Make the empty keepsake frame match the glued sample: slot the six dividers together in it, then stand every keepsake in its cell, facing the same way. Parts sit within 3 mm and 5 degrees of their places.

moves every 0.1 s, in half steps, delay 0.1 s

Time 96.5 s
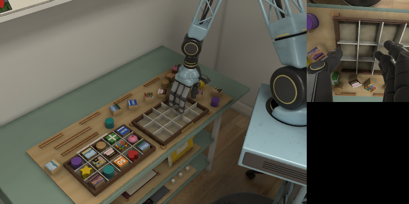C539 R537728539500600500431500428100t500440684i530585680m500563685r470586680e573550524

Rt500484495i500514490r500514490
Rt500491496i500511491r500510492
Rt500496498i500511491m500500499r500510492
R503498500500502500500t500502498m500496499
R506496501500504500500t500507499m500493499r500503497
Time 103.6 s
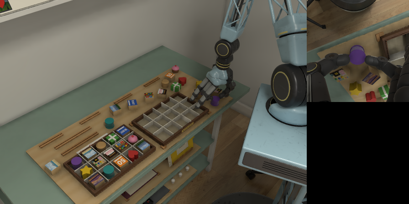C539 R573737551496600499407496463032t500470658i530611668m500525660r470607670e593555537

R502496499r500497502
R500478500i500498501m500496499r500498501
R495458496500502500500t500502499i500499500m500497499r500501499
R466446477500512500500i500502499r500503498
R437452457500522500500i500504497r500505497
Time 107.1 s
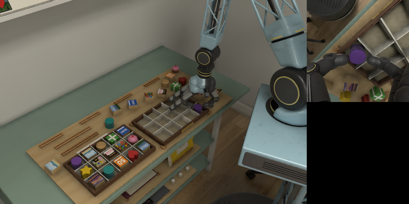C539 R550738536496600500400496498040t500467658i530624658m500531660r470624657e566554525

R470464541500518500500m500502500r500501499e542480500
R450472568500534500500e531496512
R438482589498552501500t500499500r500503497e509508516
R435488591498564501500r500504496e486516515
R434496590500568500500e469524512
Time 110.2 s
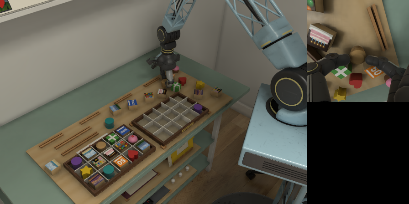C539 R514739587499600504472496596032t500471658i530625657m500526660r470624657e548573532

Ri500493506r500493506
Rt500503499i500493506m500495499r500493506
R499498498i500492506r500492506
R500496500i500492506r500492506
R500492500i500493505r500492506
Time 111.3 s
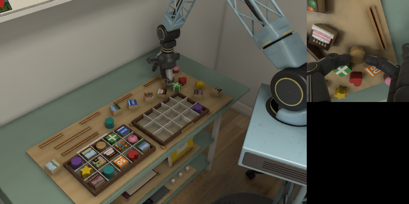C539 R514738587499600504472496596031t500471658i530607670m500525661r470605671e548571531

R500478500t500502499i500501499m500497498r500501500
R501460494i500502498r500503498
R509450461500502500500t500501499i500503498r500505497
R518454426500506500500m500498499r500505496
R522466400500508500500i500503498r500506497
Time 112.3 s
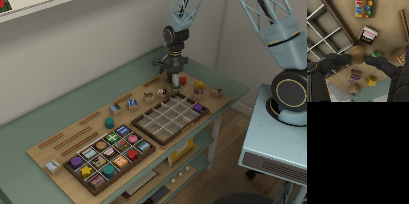C539 R521726557499600505482495598031t500470658i530613666m500525660r470613666e551553511

R527504387499510498500r500502499
R525506388500512500500
R525512391498512501500
R524516396497510500500
R520518419499510498500
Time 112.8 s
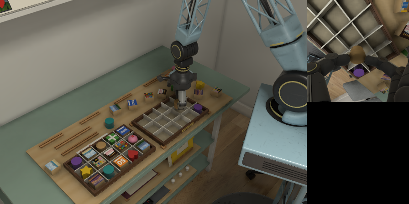C539 R527727528499600505492495600031t500470658i530615665m500525660r470615665e548547498

R512516442499508498500i500501500r500501499
R506510471
hold
R500500500i500501499
hold
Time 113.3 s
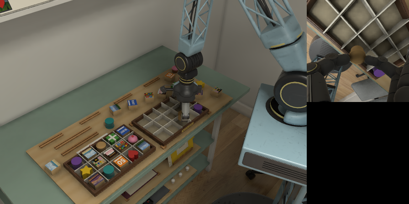C539 R531730515500600505497495600031t500470658i530616664m500525660r470616664e545548494

R500500500
R500510500i500499500
R497520500
R497530500498500501500
R499534498
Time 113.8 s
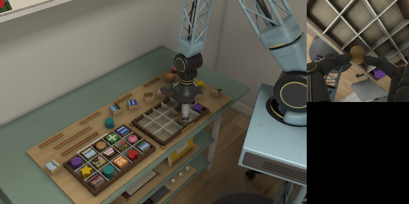C539 R530732515500600504497496600031t500470658i530615664m500525660r470616664e543549495

R500530500
R499520498m500499500
R499510498t500501500
Rt500499500m500501500
hold
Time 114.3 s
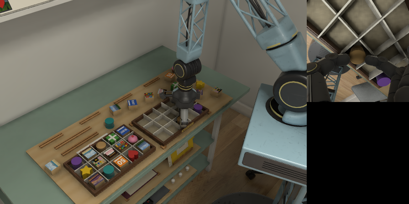C539 R530738514499600504497496600031t500471658i530615664m500525660r470616664e540555501

Rt500498500m500502500
Rt500496500i500503498m500504500r500503498
Rt500497500i500506496m500504500r500506496
Rt500498500i500507495r500506495
Ri500505496m500502500r500504496
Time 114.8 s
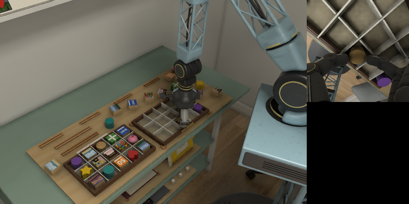C539 R530739514499600504497496600038t500468658i530620661m500529660r470621661e540555501

Ri500503497r500504497
Rr500505496
Ri500502498
Rr500501499
Rr500500499
hold
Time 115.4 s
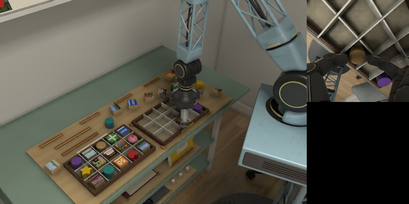C539 R530739514499600504497496600040t500467658i530624657m500531660r470624658e540555501

R501496502r500503497
R503482508r500503497
R508468519500502500500t500499500m500501500r500503497
R518466549500512500500m500502500r500503497
R530472579500524500500r500503497
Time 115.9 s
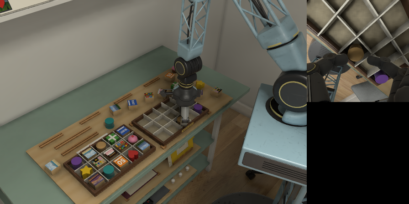C539 R531735516499600504498496600041t500467658i530624657m500531660r470620661e543552500

R538482601500536500500r500503497
R542488606500542500500
R542492606502544499500r500506495
R543496607502544499500r500507494
R543498607502544499500r500508493
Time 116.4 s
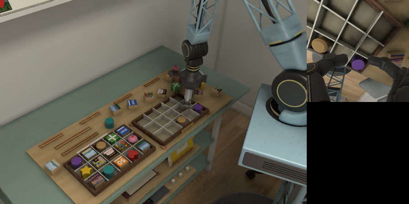C539 R540730540500600504528496596043t500466658i530624657m500532660r470618663e553550509

R541500608502544499500r500503497
R540504607502544499500
R540506607502544499500
R542510606502544499500e508532549
R539512598502544499500e507534547
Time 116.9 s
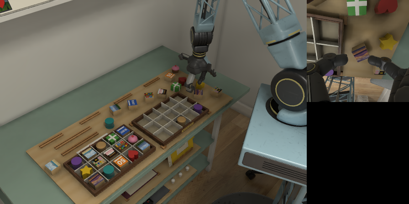C539 R551731568503600503564496577043t500466658i530624657m500532660r470624657e556556520

R532514578503538500500e498534538
R520514555503530500500e492528526
R510508527502516499500
R504502509500506500500
hold
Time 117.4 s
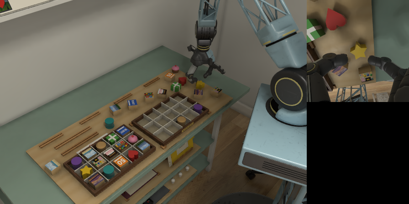C539 R558734586504600502583496555043t500466658i530624657m500532660r470624657e555563529

hold
R499514498
R499528498502498499500
R500534500
R500526500
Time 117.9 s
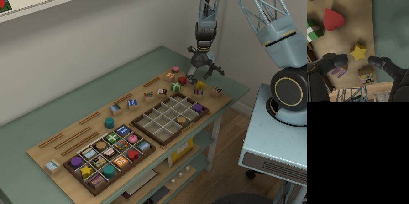C539 R558737586504600503583495555043t500466658i530624657m500532660r470624657e555565531

R500516500
hold
hold
Rt500503500m500498499
Rt500506500m500494499
Rm500491500
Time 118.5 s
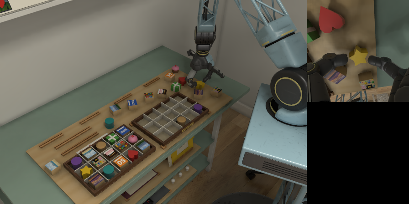C539 R558740586504600503583495555043t500466658i530624657m500532660r470624657e555568533

Rm500495500
Rt500503500m500495500
Rt500499500i500499501m500498499r500499501
Rt500500499i500494505m500496498r500493506
Ri500493506
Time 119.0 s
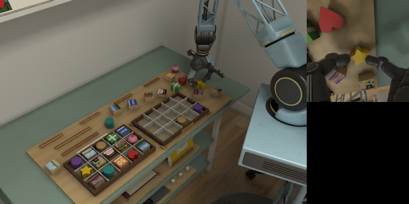C539 R558740586504600503583495555032t500471658i530624657m500527661r470624657e555567533

Rt500502499i500492506m500495498r500492506
R500498500i500492506r500492506
R500494500i500492506r500492506
R500490500i500492505r500492505
R500488500t500503499i500492505r500492505
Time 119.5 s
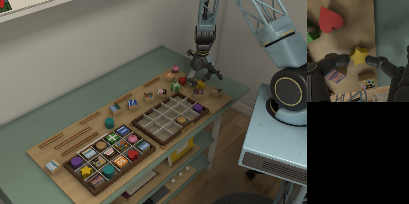C539 R558740586504600503583495555032t500470657i530613666m500526660r470613666e555567532

Ri500492505
Rr500495503
hold
hold
R499480498
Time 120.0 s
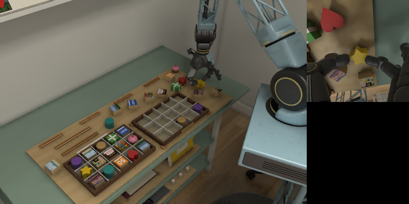C539 R558738586504600503583495555032t500470657i530604672m500526660r470604672e555566532

R498460494t500502500i500501499m500497499r500501499
R486446471500502500500i500503498r500503498
R473448443500504500500i500505497r500505497
R460462420500504500500i500506496r500506497
R459478409500506500500i500506496m500498499r500506497
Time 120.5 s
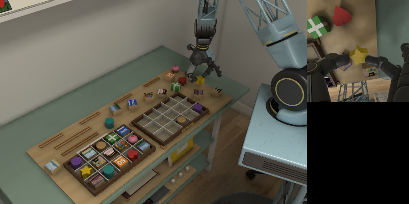C539 R556730582504600503584495554032t500470658i530605671m500526660r470605671e554558522

R455494404500506500500t500501499i500505497r500505497
R454500405499506498500i500504498
R455510407499504498500i500503498r500503498
R460516413500504500500i500502499
R470520431498504501500i500502499r500502498
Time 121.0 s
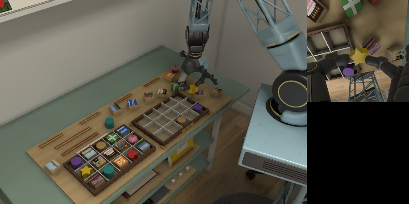C539 R545727559504600503586495550032t500470658i530613666m500526660r470612667e547553507

R479520454498504501500m500498500r500501499
R488514477
Ri500502499
hold
Ri500503497
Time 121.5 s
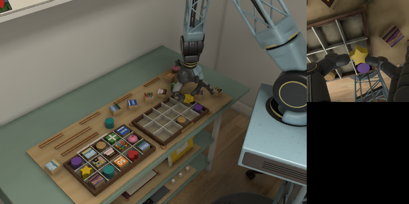C539 R539731545504600503588495548032t500470658i530616665m500526660r470615665e543553503

R500502500
R500508500500498497500
R500518500501496494500
R500528500501496494500
R502532499
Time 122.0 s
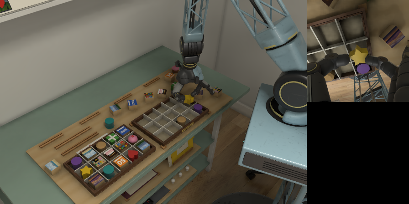C539 R539732545505600503587495548032t500470658i530614666m500526660r470615665e541555503

R503528500502500499500
R501518502t500501500i500505496
R497508500i500502499m500499500
Rt500499500i500501500m500501500
hold
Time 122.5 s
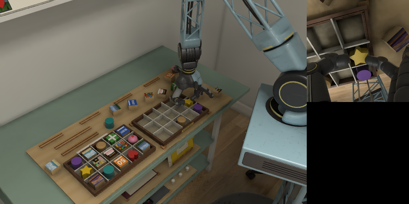C539 R539739545507600504587492549032t500470658i530614666m500526660r470615665e538560507

R502500499t500498500m500502500
Rt500497500i500503498m500504500r500503498
Ri500507494m500504500r500506495
Rr500507494
Ri500508493r500506495
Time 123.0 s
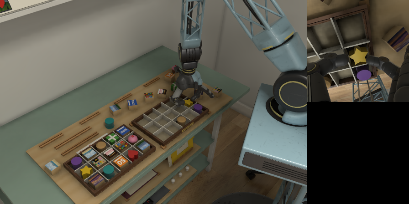C539 R539739545507600504587492549038t500468658i530616665m500529661r470618663e538560507

hold
Rr500502498
Ri500502498r500501499
hold
hold
R499482506
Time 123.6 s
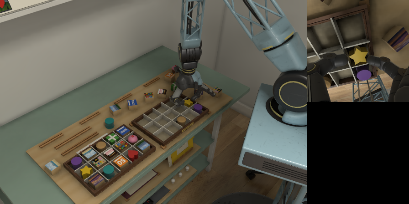C539 R539739545507600504587492549040t500467658i530624657m500530661r470624657e538560507

R500466517m500501499
R498460548498504501500
R497470581498508501500
R496482604498512501500
R497490608498514501500
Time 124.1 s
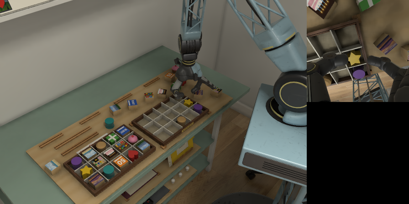C539 R539732554506600503588493547041t500467658i530624657m500531660r470625657e540557505

R495496610500516503500
R496502611501518502500
R495508610501516502500
R497512601500516503500
R497518578500514503500
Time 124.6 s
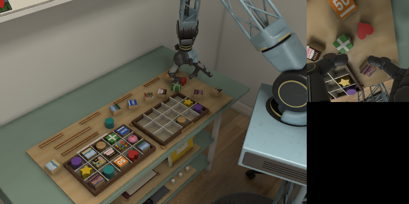C539 R538731583505600502594494534041t500467658i530624657m500531660r470625657e538567516

R498518556501512502500
R497512527
hold
hold
hold
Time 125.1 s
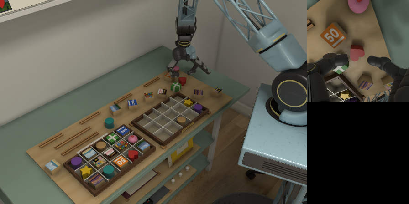C539 R537735595505600501596495526041t500467658i530624657m500531660r470625657e537574524

R502512499
R503524500501498502500
R503528500
R502524499
R500514500
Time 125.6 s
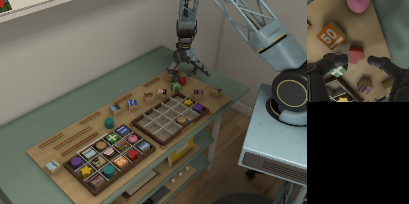C539 R538738595504600501596496527041t500467658i530624657m500531660r470625657e537576526

hold
hold
Rt500502500m500499500
Rt500506500m500495500
Rm500492500
Rm500495500
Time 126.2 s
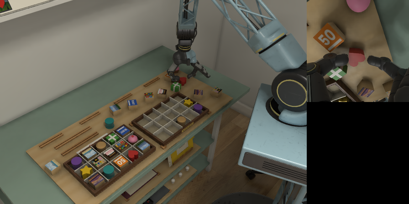C539 R538740595504600501596496527038t500468658i530624657m500530660r470625657e537577527

Rt500503500m500495500
Rt500499499m500498499r500499501
Rt500500499i500495505m500496498r500494505
Ri500493506r500493506
Rt500503499i500493506m500496499r500492506
R500498500i500492506r500492506
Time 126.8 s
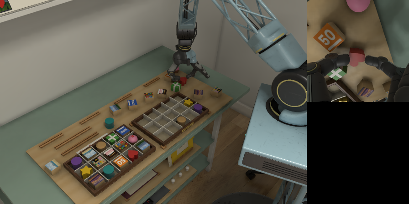C539 R538740595504600501596496527032t500471657i530621660m500525659r470620661e537577527

R500494500i500492506r500492506
R500490500i500492506m500495499r500492505
R502488499i500493505r500492505
R500492500m500495498r500493504
R500496500i500498501r500494503
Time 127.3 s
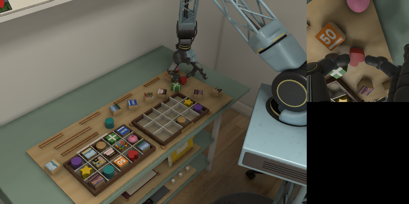C539 R538739595504600501596496527031t500471658i530610669m500525660r470608669e537576526

hold
Ri500499501
R500498500i500498501
R500488500t500502499i500499500m500496498r500502499
R499474498i500503498r500504498
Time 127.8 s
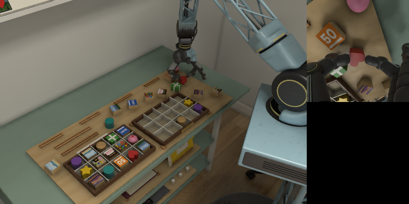C539 R538738595504600501596496527031t500471658i530606671m500525660r470602672e537576526

R492460486i500503498m500497499r500506497
R483458470500496500500i500503498r500506497
R473464453500480500500t500501500i500502498r500506497
R469476443500460500500i500504497r500505497
R464484437500440500500i500504497
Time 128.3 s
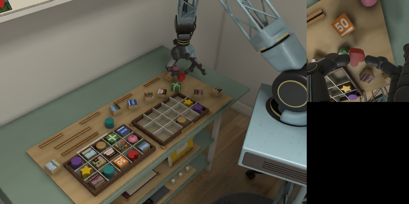C539 R534729588503600502593496536031t500471658i530610668m500525660r470611668e538568519

R464488437499428498500m500498499r500503498
R464490437499422498500i500503498
R463494435500422500500r500502498
R463496435500422500500
R464496437500422500500r500501499
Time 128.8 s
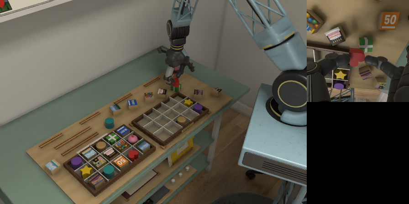C539 R524726572502600505551495586031t500470658i530614665m500525660r470614665e542559512

R464496437498422501500
R466498436497424500500
R464498437499424498500
R463500435500422500500
R463502435498422501500
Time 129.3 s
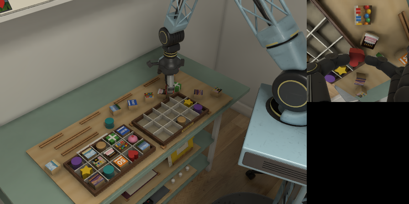C539 R515726555499600505483495598031t500470658i530615665m500525660r470615664e546554508

R467504437498422501500
R463504438498422501500
R464504437500424500500e505498504
R466506439500424500500
R466508439498422501500
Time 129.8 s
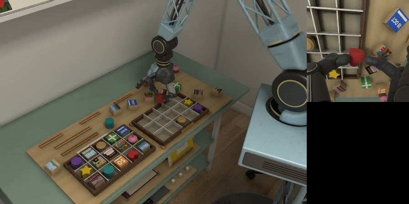C539 R506727539496600504423495563031t500470658i530615665m500525660r470615664e547553507

R464512440498422501500
R466512443500424500500
R473514453500434500500
R481512467497448500500
R492508486497472500500
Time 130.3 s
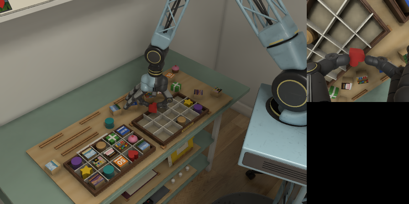C539 R497730525495600501400495503031t500470658i530615665m500525660r470615664e545555508

R498502497500490500500
hold
hold
R501508502498500501500
R502518499501498502500
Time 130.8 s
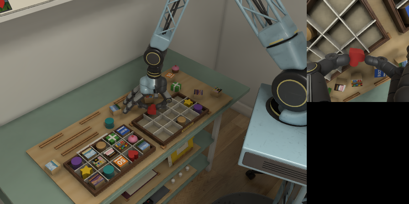C539 R497731524495600500400495494031t500470658i530615665m500525660r470615664e545556510

R500530497501498502500
R499534498
R501528502
R500518500i500501499m500499499
R500508497t500501500i500501500m500499500
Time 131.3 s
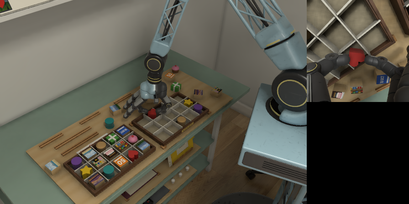C539 R497738524495600500400495493031t500470658i530615665m500525660r470615664e541560511

Rt500499500i500499500m500501500
R501500502i500499501
Rt500498500m500502500
Rt500497500i500505497m500504500r500504497
Rt500498500i500507495r500506495
Rt500499500i500507494r500507494
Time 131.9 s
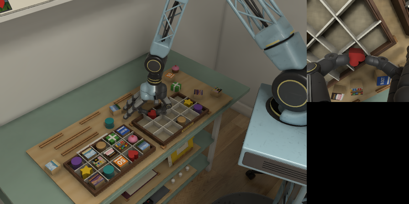C539 R497739523494600500400494493034t500469658i530616664m500527660r470616664e540561511

Ri500505495r500506495
Ri500504496
Ri500503497
Ri500503497r500501499
hold
R500496500i500503497
R496482498i500503497
